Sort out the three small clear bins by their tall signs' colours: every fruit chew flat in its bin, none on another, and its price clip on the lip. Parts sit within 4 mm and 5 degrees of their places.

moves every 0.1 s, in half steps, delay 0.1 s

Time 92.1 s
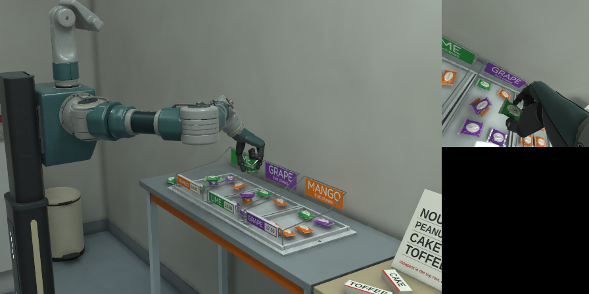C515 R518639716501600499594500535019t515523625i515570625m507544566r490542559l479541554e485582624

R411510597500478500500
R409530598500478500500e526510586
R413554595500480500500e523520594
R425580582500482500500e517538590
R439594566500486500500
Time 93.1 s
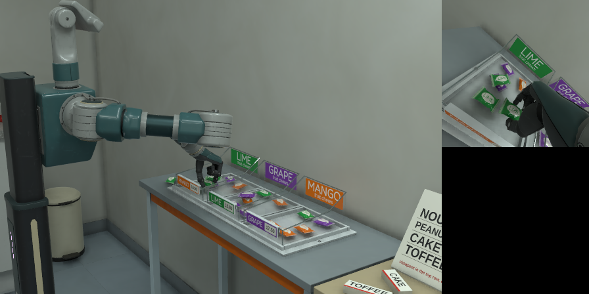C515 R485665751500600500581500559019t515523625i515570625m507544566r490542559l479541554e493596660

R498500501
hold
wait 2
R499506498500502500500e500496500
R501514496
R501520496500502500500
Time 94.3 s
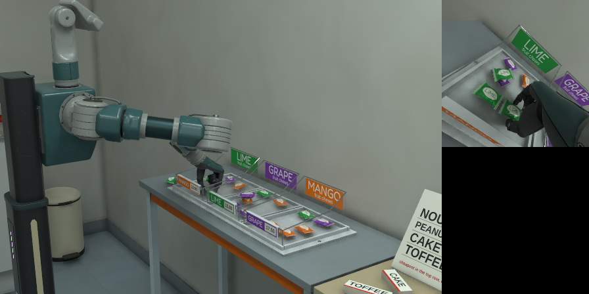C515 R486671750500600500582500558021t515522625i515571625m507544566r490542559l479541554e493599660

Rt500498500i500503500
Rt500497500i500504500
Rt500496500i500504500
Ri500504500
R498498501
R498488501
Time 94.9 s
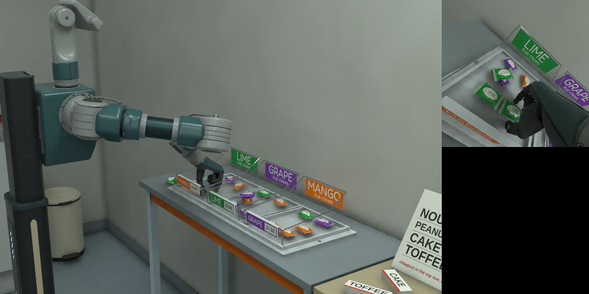C515 R486671750500600500582500558027t515518625i515575625m507544566r490542559l479541554e493599660

R499470504500504500500
R507442514500516500500t500501500i500499500m500499503r500500502l500500502
R517420524499530498500t501500500i501500500m500499505r500498503e504462530
R528420526499546496500i501500500m500500506r500498504e501462551
R537436527499558496500i500501500r500498503l500500502e498472560
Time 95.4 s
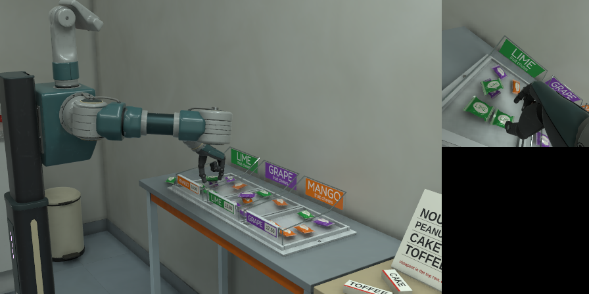C515 R489658753501600500590499544027t515518625i515576625m507543570r490541562l478541555e493594663

R542462528499564498500m499500503r500500502e494490566
R544482527501566496500r500500502l500500502e488502574
R544494527499566496500l501498503e483508578
R544500527499566496500i500499500e480514575
R545500526501566496500l500499501e476514576
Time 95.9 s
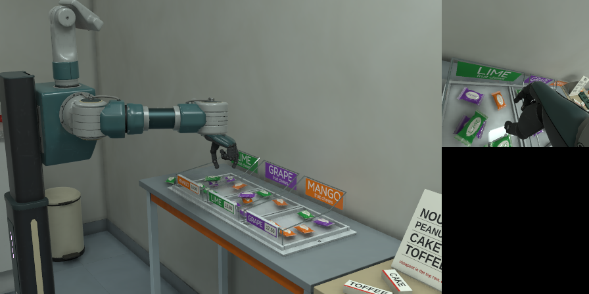C515 R502651761503600499599497487028t515517625i515577625m506543574r491540565l479539559e491591681

R543504525501564496500
R537518521499556496500
R529540515499546496500
R519552510501528496500
R508552506501512497500
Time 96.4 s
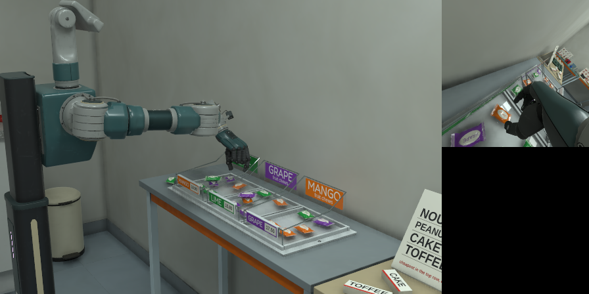C515 R512657766504600497580494440027t515517625i515576625m506543574r491540565l478539559e483597699

R502536499
R499516498
R498504501499500498500
hold
R496500501500500500500
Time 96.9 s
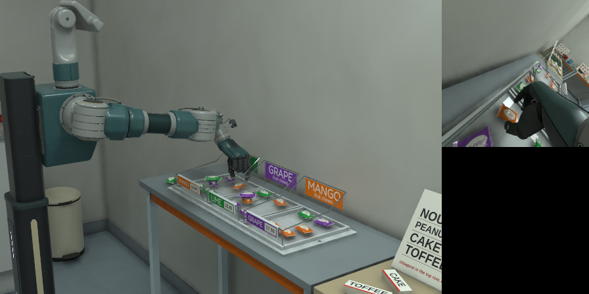C515 R513664766505600497578494438027t515517625i515576625m506543574r491540565l478539559e481602702

hold
hold
hold
R496506495
R495516491
R495524491
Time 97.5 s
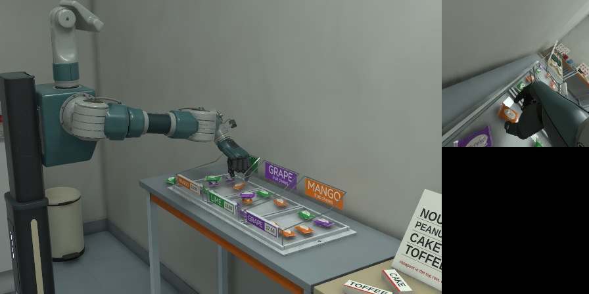C515 R513664766505600497578494438027t515517625i515576625m506543574r491540565l478539559e481602702

R496526495e496508501
R497524497
R496518501501500502500t500503500i500498500
R496512501504500505500t500505500i500495500
R494506502507500508500t500505500
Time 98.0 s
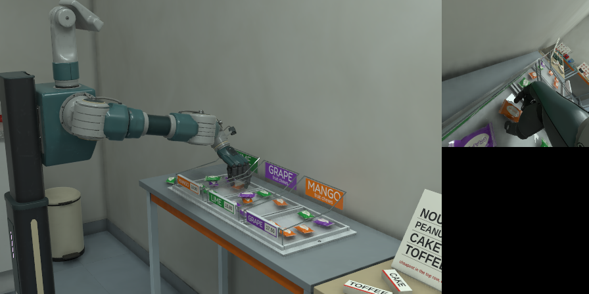C515 R512671765504600497578495438027t515518625i515576625m506543574r491540565l478539559e481605701

R496504501506500506500t500505500i500496500
Rt500505500i500496500
Ri500496500
Rt500503499i500497499
Rt500505499i501495499m500500497r500501498l500501498
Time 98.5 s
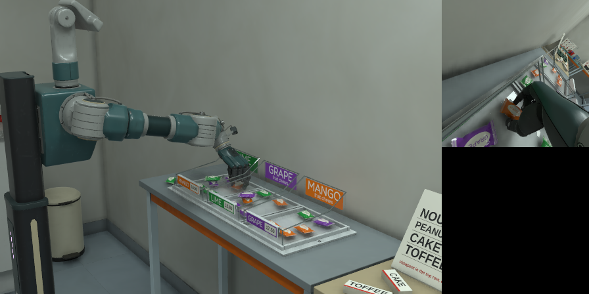C515 R512671765500600501578500438019t515523625i515572625m506543574r491540565l478539559e482605700

Rr500500497l501500497
R496500499t500506499i500494499m501500497l501500497
R496488499i500494499m501500497r500500497l501500498
R496466501m500500497l500501498
R497432503
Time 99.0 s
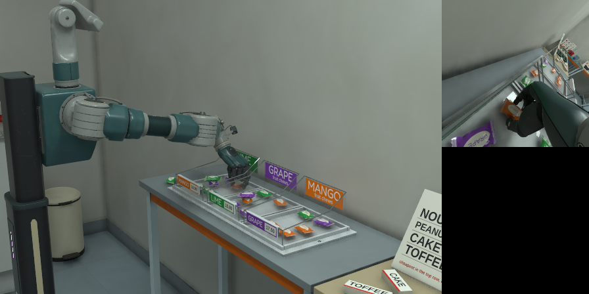C515 R512670765500600501578500438018t515524624i515571625m507543569r491540562l479540556e482605700

R495404504m500501498r499501498l500501498
R497390497500496500500e514442491
R504388482500490500500e520426474
R518398454498478501500
R530416424498466501500
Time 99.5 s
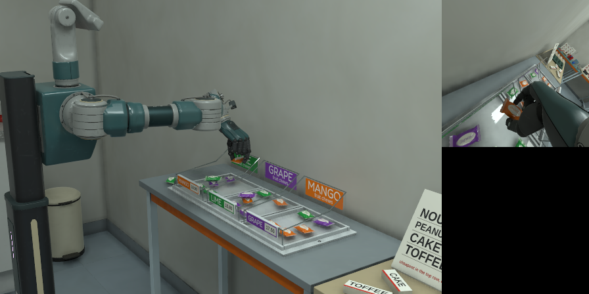C515 R512644763501600501582500442019t515524624i515571625m507544567r490541559l479541554e486592696

R541448394500456500500e537450360
R548474377500448500500e527464338
R550492372501444502500e511488328
R551498374500444500500e494512326
R550500372500444500500e476518330
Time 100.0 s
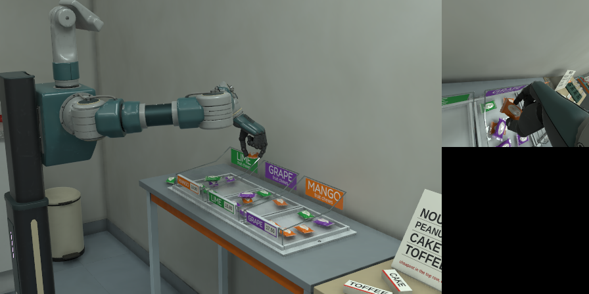C515 R525634734500600501599500483019t515524624i515571625m507544567r490541559l479541554e493581659

R552500371500444500500e459514341
R552504371499444498500e445508352
R550514372499444498500
R548536379500448500500
R544568391500452500500
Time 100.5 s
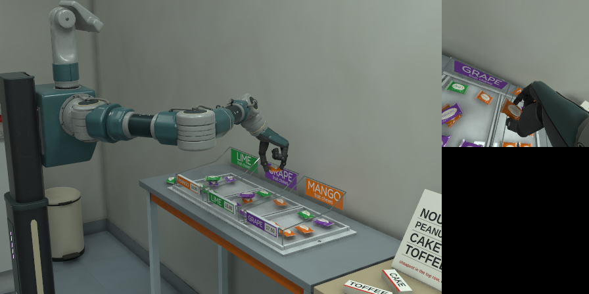C515 R540637700500600500594501533019t515524624i515571625m507544567r490541559l479541554e482585618

R533592420501464497500
R522600448501478497500
R508592476499488498500e501518502
R500574494e505510507
R494546502
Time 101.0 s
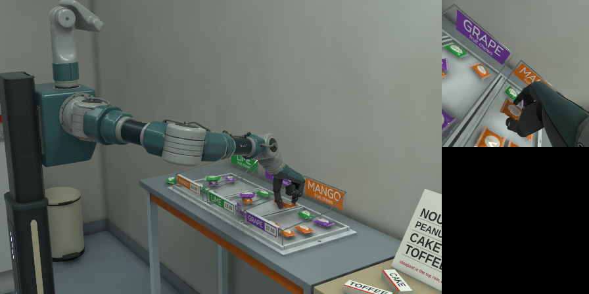C515 R546661684499600500583501555019t515524624i515571625m507544567r490541559l479541554e475591608

R496520499
hold
R498500501
hold
hold
hold
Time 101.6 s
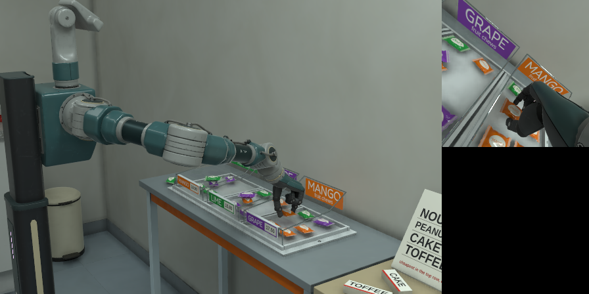C515 R546665684499600500584500555019t515524624i515571625m507544567r490541559l479541554e476592609

hold
hold
R496496501
hold
hold
R496498501
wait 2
R498506501
R496514501498502501500
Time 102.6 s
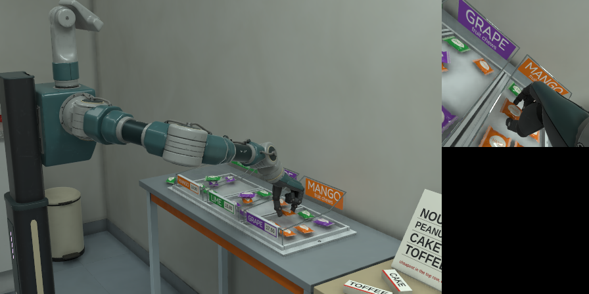C515 R546665684500600500584500555019t515524624i515571625m507544567r490541559l479541554e476592609

R496522501
R496524501t500504499i501496499r500501500
R496520499t500501500i500499500
R497514499t500499500i500501500r500499500
R497506499t500499500i500501500r500499500
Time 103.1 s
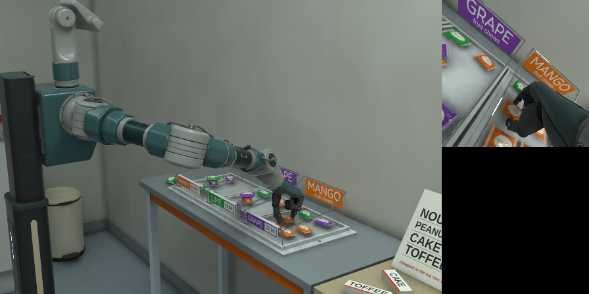C515 R546671684499600499584501554020t515523625i515572625m507544567r490541559l479541554e477594610

R498502501t500498500i500502500
Rt500498500i500502500
Rt500498500i500502500
Ri500502500
Ri500502500
R496496501
R498486501499500498500
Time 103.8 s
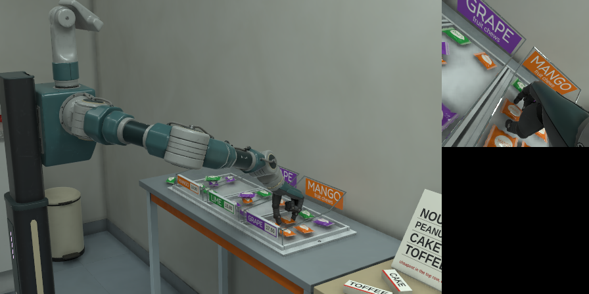C515 R546671684499600499584501554024t515521624i515575625m507544567r490540559l479541553e477594610

R506472498501498496500t500498500m500500501r500500501l500500501
R522456490500492489500i500499500m500499504r500500502
R543446483498484484500t500496500i500501500m500499505l500499502
R565458475498478475500t500493500i500506500m500500505r500500502
R579478470498472469500r500500502l500500502
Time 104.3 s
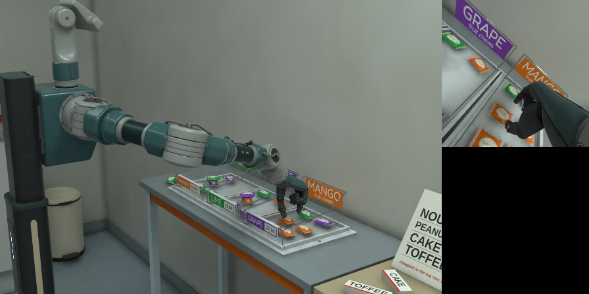C515 R551663682506600499580496559026t515518624i515575625m507543571r490540561l478540555e476592609

R573498472498474471500r500500502l500500502
R556508478498480475500m500500501r500500502
R531510487497488484500r500500502l500500502
R513506493r500500502
Rr500500502l501500501
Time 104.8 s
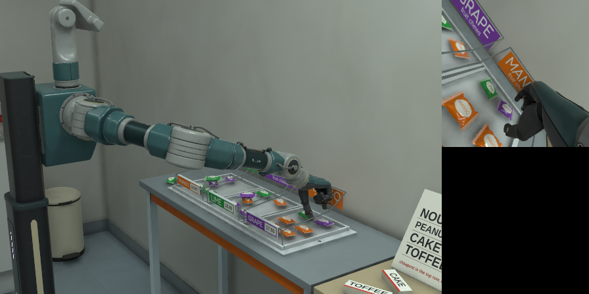C515 R569663676527596501565481574035t515512624i515581625m507544574r490540564l478540558e478594611

R496498501501500497500
Rl501499501
hold
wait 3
R494500502
hold
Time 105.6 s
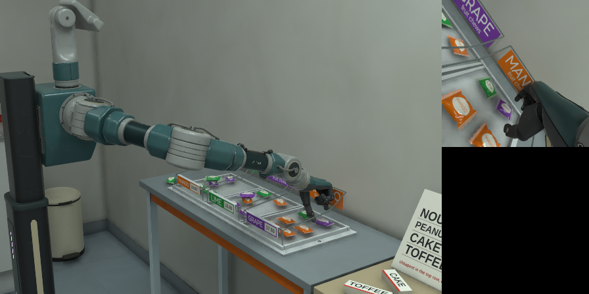C515 R570663676528596501564480574035t515512624i515581625m507544574r490540566l479539560e478595611

R494498502
hold
hold
R499506504
R503514508498498501500
R503522508e510506518
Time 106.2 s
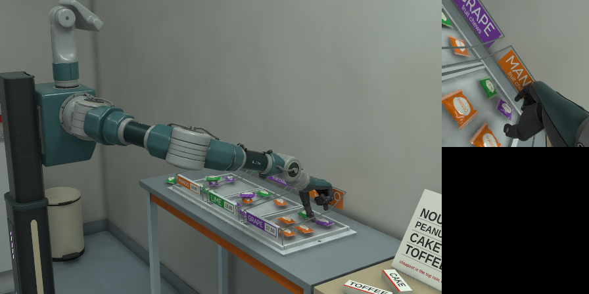C515 R570664676528596501564480574035t515512624i515581625m507544574r490540566l479539560e478595611

R500524506
R498520505
R494516502t500502500i500498501
R492506494t501504500i501496500r500500499
R486500490t500502500i500498500r499500500
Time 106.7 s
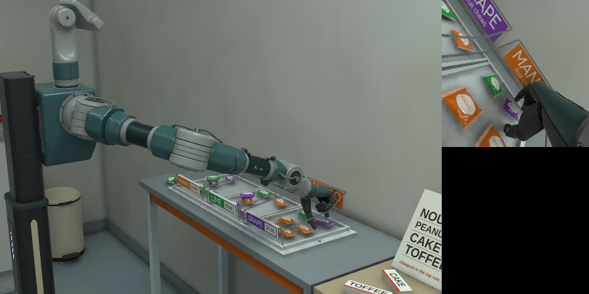C515 R571670678528596501563481575035t515512624i515581625m507544574r490540566l479539560e480597614

R485498488t500501500i500498500r499500500
R485496488t500505500i500494500m500500498r500500498l500500499
Rm500500497r501500497l500500497
R494498500498498501500t500506499i500494499m500500497
R502500512491498510500t500499500i500502500m500500502r500500502l500500501
